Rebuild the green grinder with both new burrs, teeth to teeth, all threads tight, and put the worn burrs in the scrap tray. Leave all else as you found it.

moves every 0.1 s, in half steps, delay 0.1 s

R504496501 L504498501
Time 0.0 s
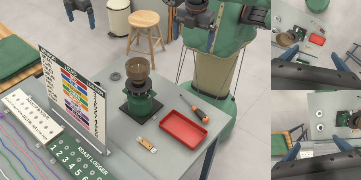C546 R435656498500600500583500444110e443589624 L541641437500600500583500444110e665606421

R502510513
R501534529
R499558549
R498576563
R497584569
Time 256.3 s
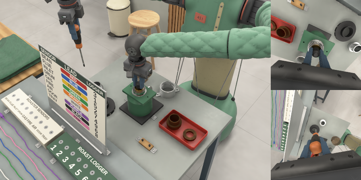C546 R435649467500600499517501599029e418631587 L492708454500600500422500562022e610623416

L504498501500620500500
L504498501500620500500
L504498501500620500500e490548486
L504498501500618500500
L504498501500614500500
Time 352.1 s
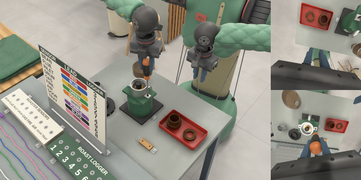C546 R501675445500600500588500453029e435615552 L554694447500600500427500569022e675627413

R497504506498618500500
R497502506500616500500e524462502
R499504506500622500500
R499504504500610500500e529460499
R499502504500570500500
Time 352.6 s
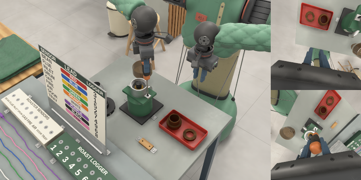C546 R501675445500600500502500400029e441603556 L554694447500600500427500569022e675627413

hold
hold
hold
R499494504
R499486504498492500500
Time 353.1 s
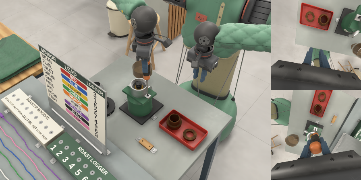C546 R501675445500600500481500402029e444599557 L554694447500600500427500569022e675627413

R502484502500450502500
R502490502500406502500e478544477
R500498500500384500500e474552475
R498498500500382500500
R502498500500382500500e478554476
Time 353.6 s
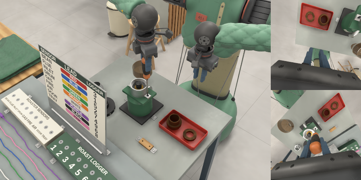C546 R501674445500600500546500411029e440605556 L554694447500600500427500569022e675627413

R504496503500384500500
R504496503500382500500e482550476
R502496502500382500500
R502498502500384500500e486546477
R501500504500382500500
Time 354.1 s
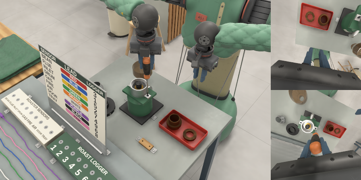C546 R501673444500600500600500495029e434617552 L554694447500600500427500569022e675627413

R504498503500382500500e490544480
R503498505500382502500
R503496505500380502500e491540482
R501496506500384500500
R501496506500382500500e491540484
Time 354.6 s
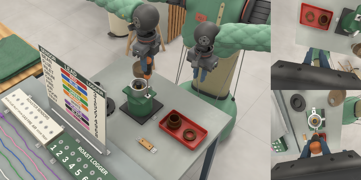C546 R502674445500600500552500585029e431627549 L554694447500600500427500569022e675627413

R501498506500384500500
R499496506500384500500e492538486
R499500506500382500500
R499496504498384500500e495538485
R499498504500382500500
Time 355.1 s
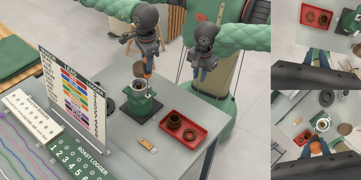C546 R502674446500600500452500588029e429636547 L554694447500600500427500569022e675627413

R497496506500382500500e497536485
R497498506500382500500
R497498504498390500500e498532487
R499504504500430502500
R499506504500478500500
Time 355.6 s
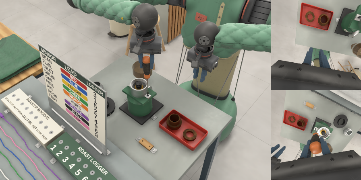C546 R501674446500600500400500507029e427644545 L554694447500600500427500569022e675627413

R502506502500542500500
R502504502498590500500e502488502
R504502503498612500500
R502502500500618500500e506478501
R502502498500618498500
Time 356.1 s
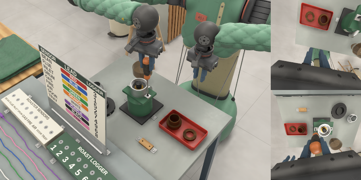C546 R502675446500600499421500561029e427642546 L554694447500600500427500569022e675627413

R502502498500618498500e506476503
R502502500500618500500
R500502500498618500500e508474501
R500502500498618500500
R498502500500616500500e510474502
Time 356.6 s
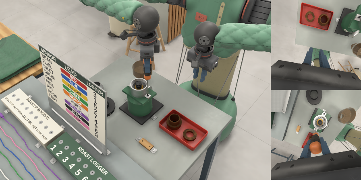C546 R502675445500600500513500599029e429633547 L554694447500600500427500569022e675627413

R498502500500618500500
R498502500500616500500e512472500
R498502500500618500500
R498502502500618500500e512470502
R498502502500618500500
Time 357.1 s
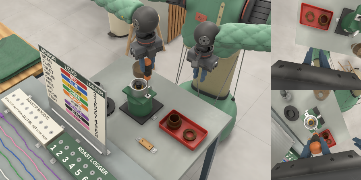C546 R502675445500600500593500536029e432625550 L554694447500600500427500569022e675627413

R498502502500616500500e516466501
R498502502500616500500
R497502504500618500500e518466503
R497502506500616500500
R497502506500620500500e520464504
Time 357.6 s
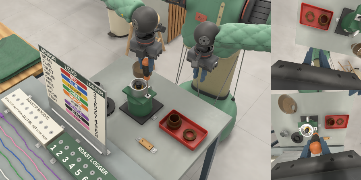C546 R501676445500600500578500437029e435615553 L554694447500600500427500569022e675627413

R497502506500618500500
R499502506500618500500e524460501
R499502506500614500500
R499502504500576500500e521472496
R499502504500530500500
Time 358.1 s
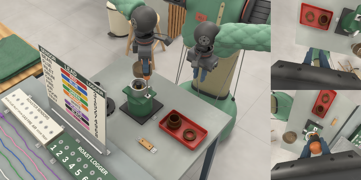C546 R501676445500600499487499401029e441603556 L554694447500600500427500569022e675627413

hold
R499502504500500500500
hold
R499494504
R499486504500494500500
R500484502500454502500
